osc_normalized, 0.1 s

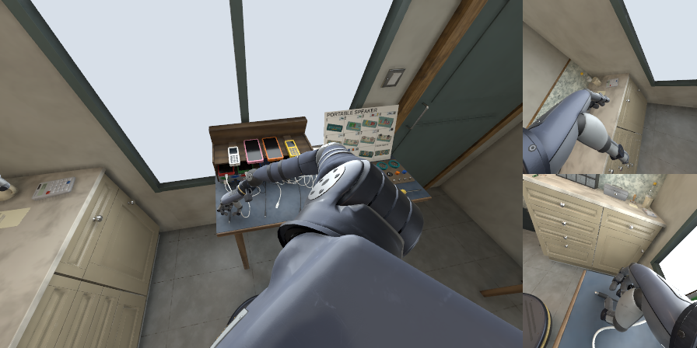R 439 -276 20, -17 30 -94, 81 59 4, 8, tips 17 31 106, 18 63 108, 7 44 74, -10 40 66, -22 39 60. L 608 60 519, 0 0 -100, -100 0 0, 96, tips 15 12 123, 21 -106 124, 4 -106 125, -13 -107 122, -28 -104 102. Base. Head -53 50. Camera 98 -61 757, 39 -51 -76, -79 -61 0

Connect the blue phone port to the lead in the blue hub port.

[0.000, 0.000, 0.000, 0.000, 0.000, 0.000, 0.83, 0.000, 0.000, 0.000, 0.000, 0.000, 0.000, 0.000, 0.000, 0.000, 0.000, 0.000, 0.000, 0.000, 0.000, 0.000, 0.000, 0.000, 0.000, 0.000, 0.000, 0.000, -1.00, 0.000, 0.000, 0.000, 0.000, 0.000, 0.000, 0.000, 0.000, 0.000, 0.000, 0.000, 0.000, 0.000, 0.000, 0.000, 0.000, 0.000, 0.000, 0.000, 0.000]
